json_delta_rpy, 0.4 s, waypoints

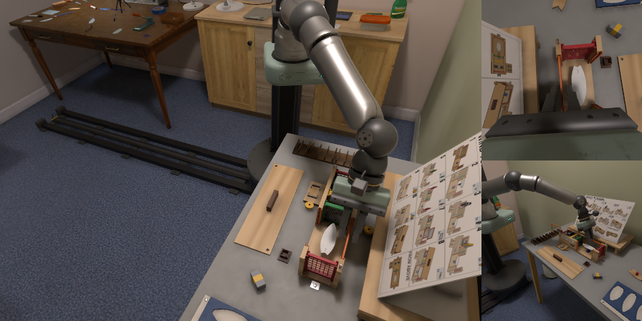R 831 49 67, 41 -18 -90, -40 -91 0, 18. Base. Camera 1229 -146 671, -73 -6 -68, -2 100 -6

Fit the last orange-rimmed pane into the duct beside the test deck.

{"arm": {"position": {"x": 0.0, "y": 0.1, "z": 5.3}, "rotation": {"roll": 0.0, "pitch": -0.1, "yaw": 0.0}}, "base": {"forward": -0.1, "left": -0.2, "turn_left": 0.0}}
